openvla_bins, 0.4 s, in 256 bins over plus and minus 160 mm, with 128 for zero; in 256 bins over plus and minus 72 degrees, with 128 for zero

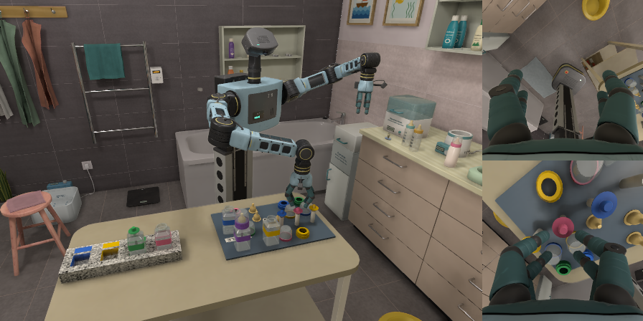R 230 163 1195, 1 91 42, -97 -9 20, 36, tips 18 -26 131, 19 26 131, -19 25 131, -19 -25 131. L 585 -255 1462, 0 91 42, -30 40 -86, 112, tips 19 66 131, 19 -66 131, -19 -66 131, -19 66 131. Base. Camera 757, 0 -91 -42

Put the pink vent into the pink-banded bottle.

127 132 129 128 128 128 82 128 128 128 128 128 128 128 128 128 128 128 128 128 128 128 128 128 128 255 128 128 128 128 128 128 128 128 128 128 128 128 128 128 128
